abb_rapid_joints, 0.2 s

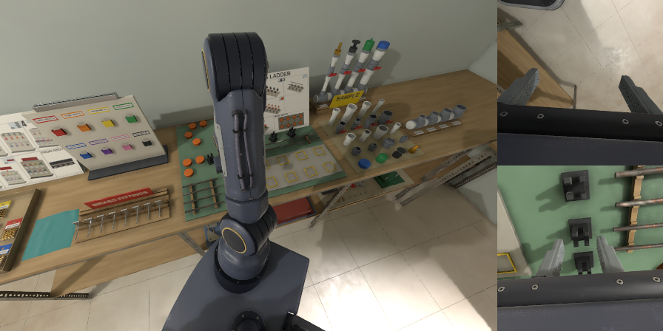R joints 13 15 -40 129 -8 24 6, 238 -417 85, 0 1 -100, 76 65 0, 44. L joints 15 -5 -3 113 -21 66 -11, 316 363 263, 0 0 -100, 0 100 0, 110. Torso joints 521. Base. Head -66 54. Camera 1 -67 745, 24 -53 -81, -91 -41 0
T_ROB_R: MoveAbsJ [12.5,14.7,-39.7,129.2,-7.6,24.2,6.2], vmax, fine, tool0;
T_ROB_R: g_MoveTo 44.1;
T_ROB_L: MoveAbsJ [15.2,-4.6,-3.3,113.1,-21.0,66.5,-10.9], vmax, fine, tool0;
T_ROB_L: g_MoveTo 110.0;
Set_torso [521.4];
Set_base [0.0,0.0,0.0];
Set_head [-65.8,54.4];

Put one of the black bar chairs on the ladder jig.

T_ROB_R: MoveAbsJ [14.5,15.6,-39.0,128.4,-6.4,23.5,4.5], vmax, fine, tool0;
T_ROB_L: MoveAbsJ [15.2,-4.6,-3.2,113.1,-21.0,66.5,-10.8], vmax, fine, tool0;
Set_base [0.0,0.1,0.0];
